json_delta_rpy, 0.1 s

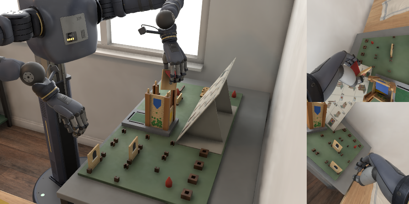R 480 -300 214, 0 0 -100, 86 50 0, 17, tips 15 31 125, 21 63 125, 4 62 126, -13 63 121, -28 65 109. L 561 99 291, -8 5 -100, -89 45 9, 33, tips 15 -22 124, 21 -71 125, 4 -68 124, -12 -74 122, -27 -69 109. Base. Camera 1214 -785 784, -56 68 -48, 76 65 2

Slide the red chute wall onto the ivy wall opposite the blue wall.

{"right": {"grip": 0.18}, "left": {"position": {"x": -8.3, "y": 5.9, "z": 0.9}, "rotation": {"roll": 0.0, "pitch": -0.1, "yaw": -4.0}, "grip": 0.19}}
